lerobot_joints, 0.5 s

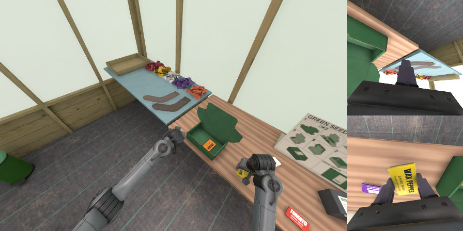R joints 10 1 20 103 -21 -102 29, 493 -379 92, 18 -10 -98, 48 88 -1, 55. L joints 40 4 -43 77 -9 -73 39, 679 12 160, 65 -1 -76, 18 97 14, 0. Torso joints 448. Base. Camera 239 5 801, 68 4 -74, 6 -100 0
{"right_j1.pos": 10.2, "right_j2.pos": 1.2, "right_j3.pos": 20.1, "right_j4.pos": 103.3, "right_j5.pos": -21.3, "right_j6.pos": -102.4, "right_j7.pos": 28.7, "right_grip.pos": 58, "left_j1.pos": 39.5, "left_j2.pos": 4.1, "left_j3.pos": -43.1, "left_j4.pos": 77.0, "left_j5.pos": -8.8, "left_j6.pos": -72.6, "left_j7.pos": 38.7, "left_grip.pos": 0, "t1.pos": 448.0, "forward.pos": 0.0, "left.pos": 0.0, "turn_left.pos": 0.0}

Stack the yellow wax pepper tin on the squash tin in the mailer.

{"right_j1.pos": 22.2, "right_j2.pos": 4.7, "right_j3.pos": 2.7, "right_j4.pos": 89.6, "right_j5.pos": -14.6, "right_j6.pos": -102.1, "right_j7.pos": 45.0, "right_grip.pos": 52, "left_j1.pos": 39.5, "left_j2.pos": 4.1, "left_j3.pos": -43.1, "left_j4.pos": 76.9, "left_j5.pos": -8.8, "left_j6.pos": -72.6, "left_j7.pos": 38.7, "left_grip.pos": 0, "t1.pos": 448.0, "forward.pos": 0.0, "left.pos": 0.0, "turn_left.pos": 0.0}
